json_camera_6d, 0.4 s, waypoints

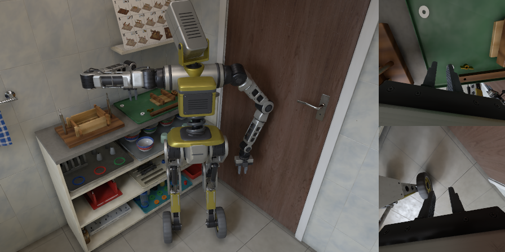R 348 301 1869, 0 84 55, 99 -6 9, 30. L -346 -172 1756, 0 84 55, 95 -16 26, 22. Base. Camera 1743, 0 -84 -55
{"right": {"position": [0.348, 0.301, 1.869], "rotation": [-0.105, -0.547, 0.831, 0.994, -0.060, 0.086], "gripper": 0.030}, "left": {"position": [-0.346, -0.172, 1.756], "rotation": [-0.303, -0.523, 0.797, 0.953, -0.164, 0.255], "gripper": 0.022}, "base": [0.000, 0.000, 0.000]}

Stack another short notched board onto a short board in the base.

{"right": {"position": [0.348, 0.301, 1.869], "rotation": [-0.105, -0.547, 0.831, 0.994, -0.060, 0.086], "gripper": 0.030}, "left": {"position": [-0.245, -0.216, 1.861], "rotation": [-0.014, -0.549, 0.836, 1.000, -0.007, 0.012], "gripper": 0.022}, "base": [0.000, 0.000, 0.000]}
